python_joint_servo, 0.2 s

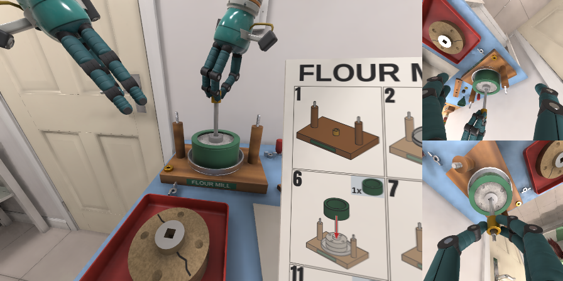R joints 122 59 -110 96 -65 53 105, 534 -126 1035, 22 21 -95, -60 80 4, 15, tips 0 -17 144, 12 13 146, -12 17 146. L joints 106 61 -86 104 -73 57 84, 488 62 1037, 16 -40 -90, 93 37 0, 126, tips 0 82 141, 12 -81 142, -12 -81 142. Torso joints 479. Base. Head -14 24. Camera 197 -23 1067, 88 -23 -41, -25 -97 0
right.servo_j([2.133, 1.028, -1.928, 1.677, -1.134, 0.923, 1.838])
right.gripper.move(0.015)
right.move_thumb(0.000, -0.017, 0.144)
right.move_index(0.012, 0.013, 0.146)
right.move_middle(-0.012, 0.017, 0.146)
left.servo_j([1.850, 1.065, -1.508, 1.815, -1.271, 0.987, 1.473])
left.gripper.move(0.126)
left.move_thumb(0.000, 0.082, 0.141)
left.move_index(0.012, -0.081, 0.142)
left.move_middle(-0.012, -0.081, 0.142)
torso.move(0.479)
base.move(0.000, 0.000, 0.000)
head.move(-0.250, 0.420)

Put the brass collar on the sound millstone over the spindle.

right.servo_j([2.099, 1.017, -1.944, 1.690, -1.170, 0.876, 1.858])
right.gripper.move(0.000)
right.move_thumb(0.000, -0.006, 0.140)
right.move_index(0.012, 0.006, 0.143)
right.move_middle(-0.012, 0.007, 0.143)
left.servo_j([1.850, 1.065, -1.508, 1.815, -1.271, 0.987, 1.474])
left.move_index(0.012, -0.081, 0.143)
